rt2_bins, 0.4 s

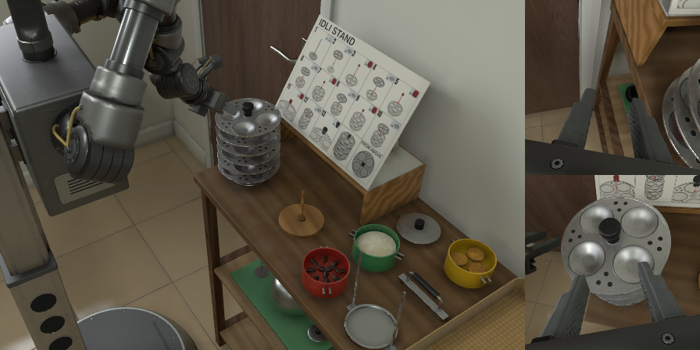R 433 -37 1139, 66 27 -70, 38 -92 1, 50. L 540 174 977, 72 -27 -64, -34 -94 0, 34. Base. Camera -102 -1129 1962, 39 65 -65, 86 -51 0

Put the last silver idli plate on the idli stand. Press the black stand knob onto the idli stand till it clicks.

0 128 128 128 128 127 128 139 128 128 128 128 128 128 176 128 128 128
